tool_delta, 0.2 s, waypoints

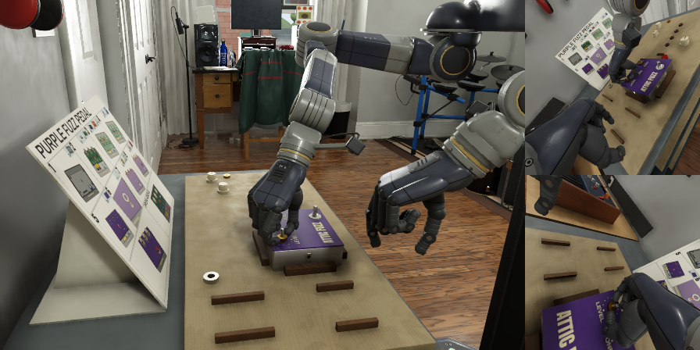R 35 350 628, 1 100 3, -61 3 -79, 9, tips 17 30 107, 18 64 108, 6 44 74, -10 40 66, -21 39 60. L 190 274 494, -2 100 1, 97 2 -25, 28, tips 15 -17 124, 15 -76 125, 6 -43 74, -10 -40 66, -21 -39 59. Base. Camera 405, 0 34 94, 100 -1 0

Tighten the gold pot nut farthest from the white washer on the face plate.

R500498501500501538491t501509495i502488495m500500499r500500498l501500500 L499500500500500500499t500499500m500500500r500500500l500500500 B499500500
